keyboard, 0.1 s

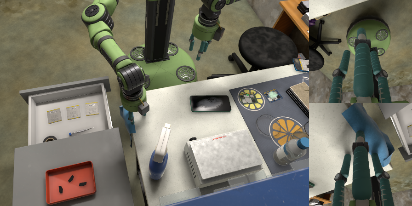R -27 778 413, 5 100 1, -98 5 -18, 49. L 203 672 636, 0 100 0, -90 0 -44, 47. Camera 1051, 5 86 51, 100 -5 0

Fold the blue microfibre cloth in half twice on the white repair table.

R> d6 w2 x1
